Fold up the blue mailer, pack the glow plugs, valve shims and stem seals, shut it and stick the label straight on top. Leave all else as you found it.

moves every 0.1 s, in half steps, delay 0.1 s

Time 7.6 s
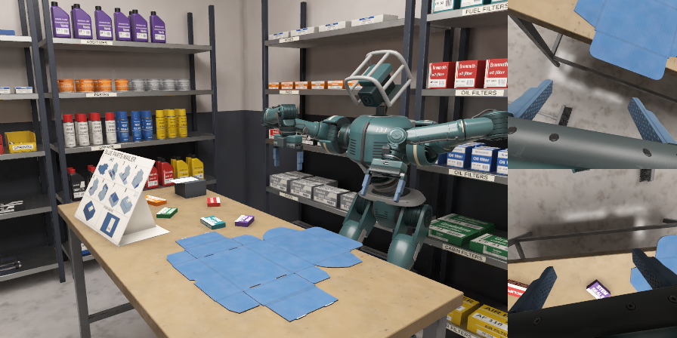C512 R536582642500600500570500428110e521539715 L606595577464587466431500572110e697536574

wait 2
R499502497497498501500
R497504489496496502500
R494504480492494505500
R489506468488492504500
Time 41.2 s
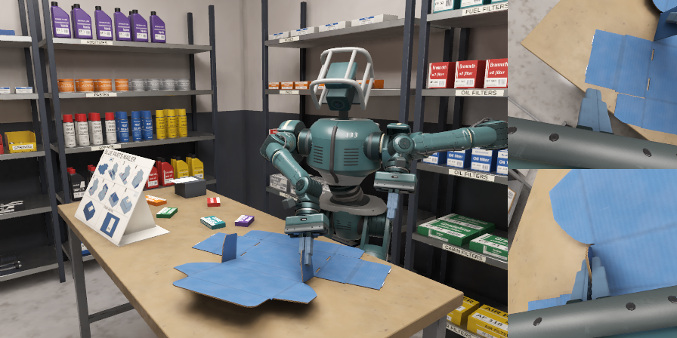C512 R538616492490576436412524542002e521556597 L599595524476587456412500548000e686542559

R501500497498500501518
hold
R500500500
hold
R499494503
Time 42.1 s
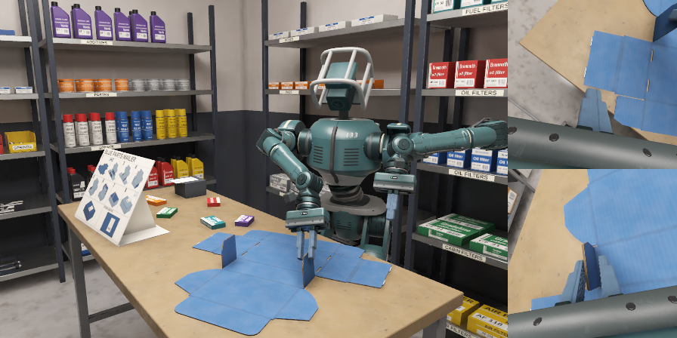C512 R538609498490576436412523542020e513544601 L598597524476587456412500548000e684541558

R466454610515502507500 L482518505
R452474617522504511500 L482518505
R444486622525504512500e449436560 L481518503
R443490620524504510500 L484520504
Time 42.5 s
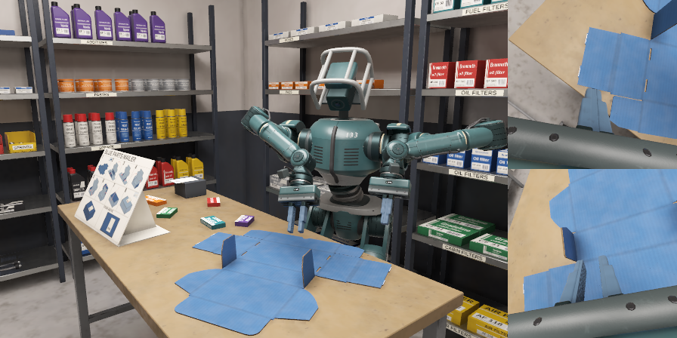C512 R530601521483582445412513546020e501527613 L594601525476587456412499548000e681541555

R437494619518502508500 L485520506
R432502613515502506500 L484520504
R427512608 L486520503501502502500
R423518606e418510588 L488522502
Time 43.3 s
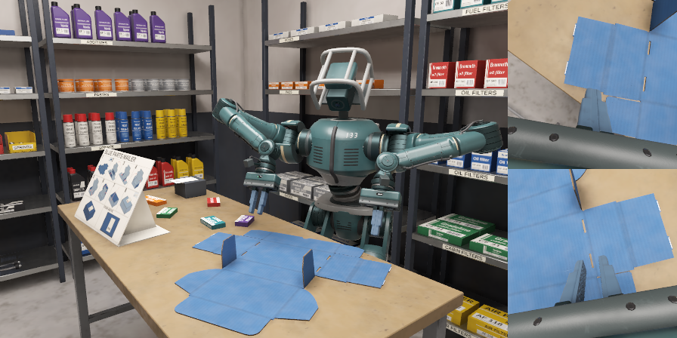C512 R501604567478586455412503548020e469531652 L589610526475587457413498548000e675543551

R441536580e456568599 L500522500
R457546558e472566570 L500520500
R477548529e488546527 L500514500
R493538508 L500510500
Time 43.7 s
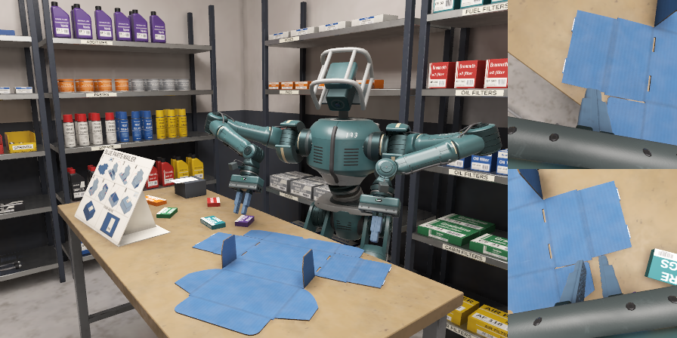C512 R489612582478586455412503548020e462544667 L589614526475587457413498548000e674544550

R500520500501500502500
hold
hold
R500504500500500500480 L499504503
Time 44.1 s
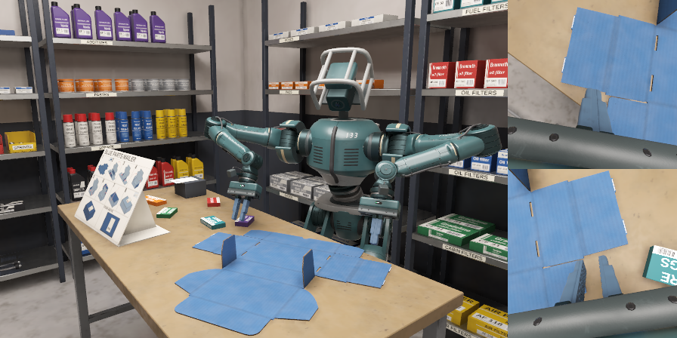C512 R489615582477586455412502548020e462545667 L588615526474587457413498548000e674545550

R504524503 L494524515500498500500
R505544504500498500500e496528493 L490544528500496500500
R508548502e495536491 L488548525e480532484
R508540498e496530489 L491538512
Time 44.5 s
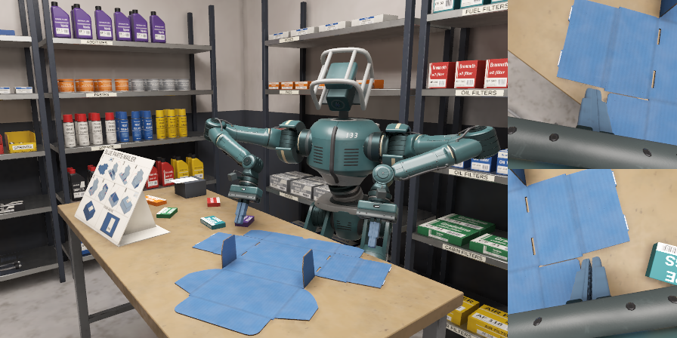C512 R490621582478587455412502547000e461549665 L587621530475587457412498547000e670548548

R509528495 L493528504
R505520497 L495520503
R502512499 L496512502
hold
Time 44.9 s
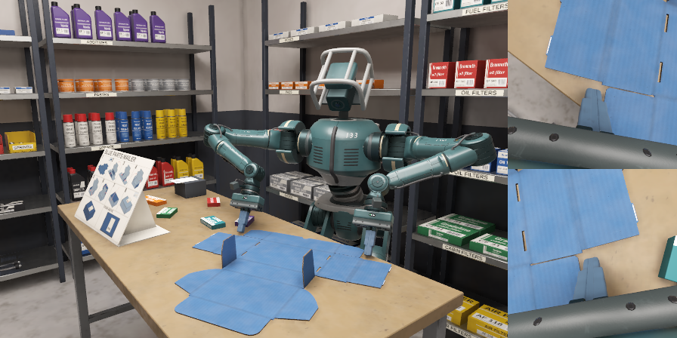C512 R491627582477586455412502547000e461552663 L586626531475587457412498547000e668551547

L500504500500500500500
hold
hold
R507504496 L492504502
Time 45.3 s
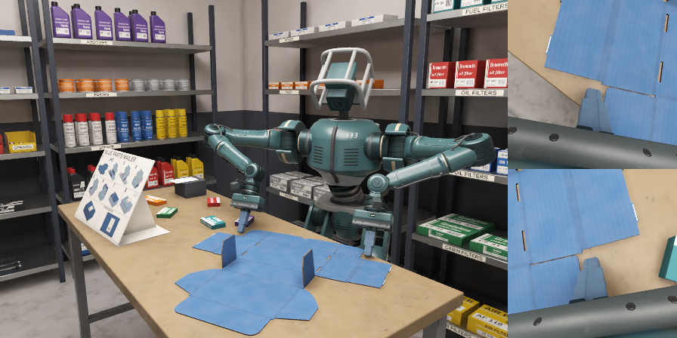C512 R491626582477586455412502547000e461552663 L586626531475586456412498547000e668551547

R514502492 L485502506
R518502488 L480502509
R517502489 L481502508
R510502492
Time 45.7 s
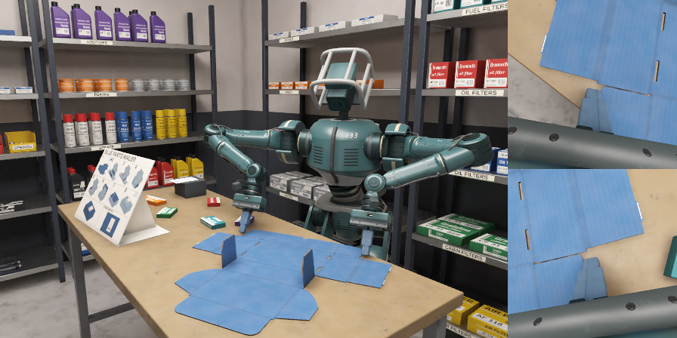C512 R493627581477586455412501547000e462552660 L583626532476586456411499546000e665551545

hold
hold
R509496495
R508492493
R510486492
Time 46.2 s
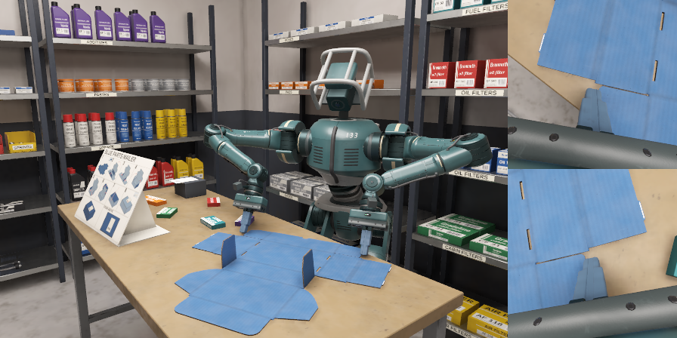C512 R493626581476587456412500548000e462552659 L583626532477586456411500546000e665551545

R511482494
R515474494
R516468491
R519464489e503478496
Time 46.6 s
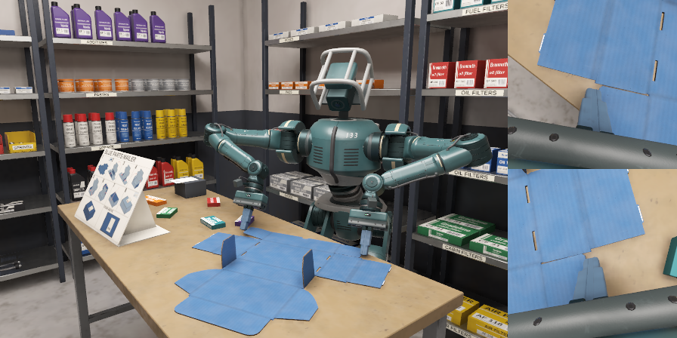C512 R494622580476586456412500548000e462550660 L583626532477586456411500546000e665551545

R523464488e504476491 L496502502
R530466484497498495500e506478485
R535468481496498493500 L498502501
R541474480496498489500
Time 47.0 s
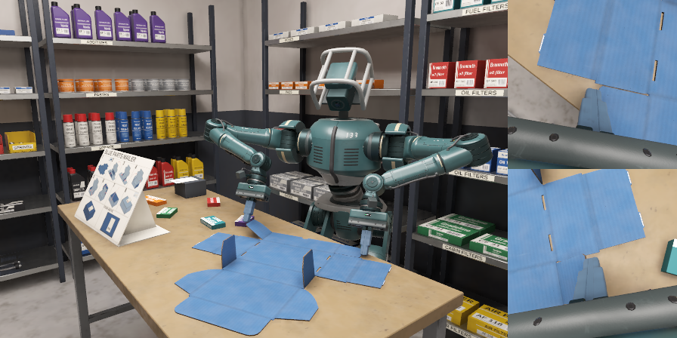C512 R498614578477586455412502548000e463545657 L583626532476586456411499546000e665551545

R545484478495498487500
R543494474491498484500
R547498474490498482500
R551512472488500479500
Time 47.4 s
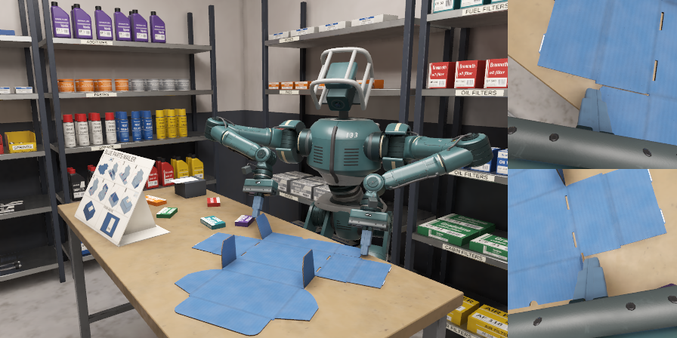C512 R507611573486586451412512546000e464545653 L583626532476586456411499546000e665551545

R554526470488500477500e505520472
R547540474488500479500
R540550478489500481500
R528550485493500488500
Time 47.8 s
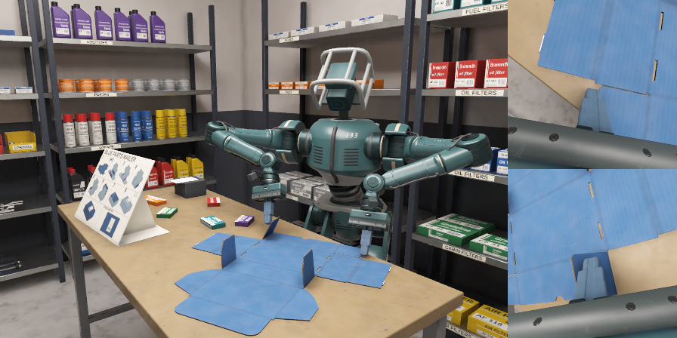C512 R517617568499583444416529545000e465552647 L583626532476586456411499546000e665551545

R518544490496500493500
R511532494
R504520498
R502512499 L495502503
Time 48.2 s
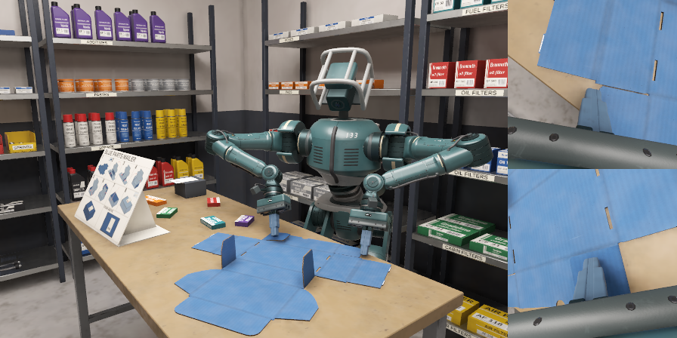C512 R521624566502581442417534544000e465557645 L583626532476586456411499546000e665551545

R502512499 L489500504
hold
L489496506
L489490506
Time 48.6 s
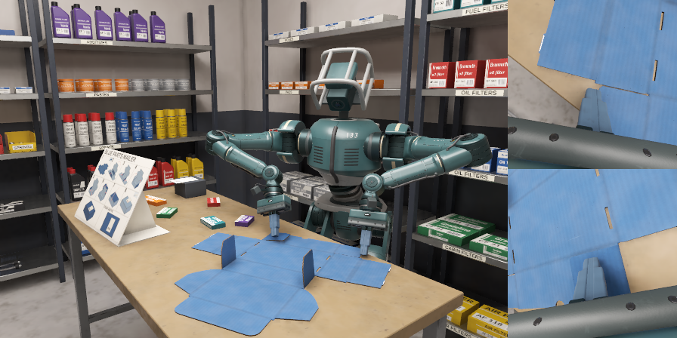C512 R521624566502581442417534544000e465557645 L583626532477587456411500546000e664551545

L489482506
L487474505
L483468507
L480464509
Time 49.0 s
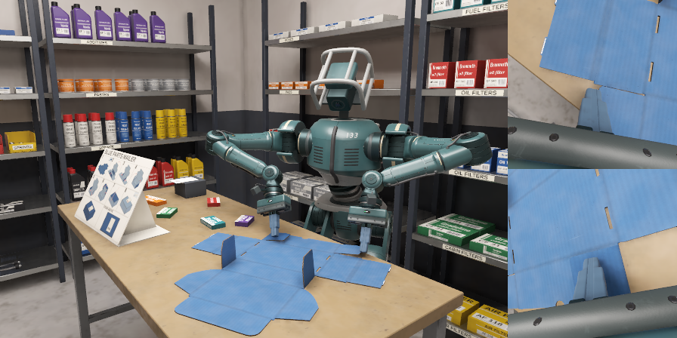C512 R521624566502581442417534544000e465557645 L583623533477587456411500546000e664549545

L477462512e491476500
L471462514503502505500e488474500
L466466516504502507500
L460474519506502511500
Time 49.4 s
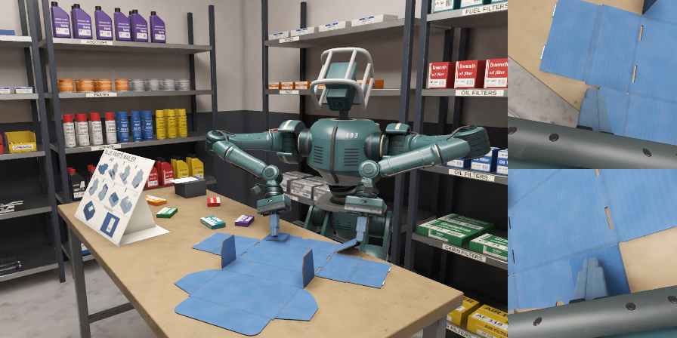C512 R521624566502581442417534544000e465557645 L579614535476587456411498546000e662544545

L457484521507502512500
L452494524509502516500
L452500524510500518500
L448514526512500521500
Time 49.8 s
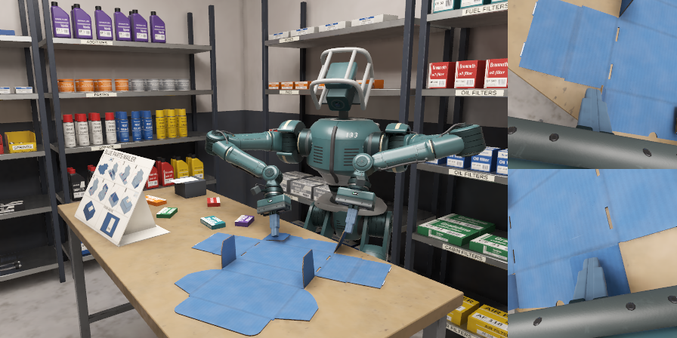C512 R521624566502581441417534544000e465557645 L570611540467586461412488546000e658545544

L444528526511500524500e474524489
L450540525511500524500
L459550520510502518500
L471552514507502512500
